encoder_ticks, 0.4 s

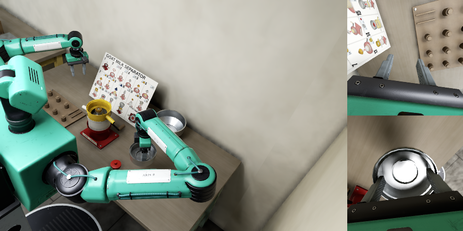R joints 111 54 -108 129 -81 83 -64, 436 -220 182, -1 -1 -100, -69 -72 1, 89. L joints 93 65 -84 100 93 -98 -77, 570 410 214, 0 1 -100, -93 37 0, 50. Torso joints 567. Base. Camera -200 -720 1171, 63 38 -67, 62 -77 15
3312,2663,823,3520,1130,2989,1324,89,3111,2789,1091,3189,3102,927,1177,50,567,0,0,2048

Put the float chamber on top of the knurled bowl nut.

3344,2453,883,3406,1221,2994,1417,93,3112,2789,1091,3190,3102,928,1177,50,567,0,0,2048
